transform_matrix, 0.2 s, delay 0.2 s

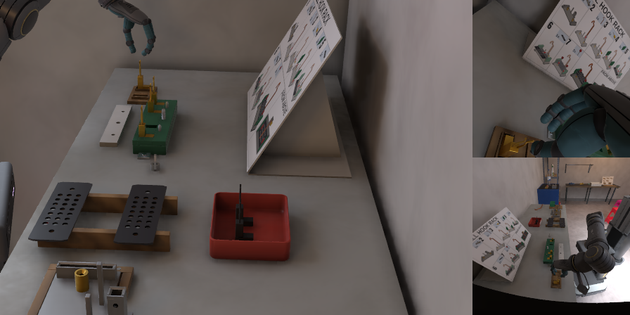R 470 304 107, 4 -3 -100, 77 -64 6, 22, tips 13 22 105, 20 57 105, 5 57 106. Base. Camera 320 -1296 602, 21 88 -43, 97 -22 3
matrix: 0.640 0.767 0.045 0.470 0.769 -0.639 -0.033 0.304 0.003 0.056 -0.998 0.107; gripper: 0.022; thumb: 0.013 0.022 0.105; index: 0.020 0.057 0.105; middle: 0.005 0.057 0.106
base: 0.000 0.000 0.000

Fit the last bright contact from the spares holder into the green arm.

matrix: 0.639 0.768 0.046 0.470 0.769 -0.638 -0.031 0.305 0.005 0.055 -0.998 0.098; middle: 0.005 0.057 0.105
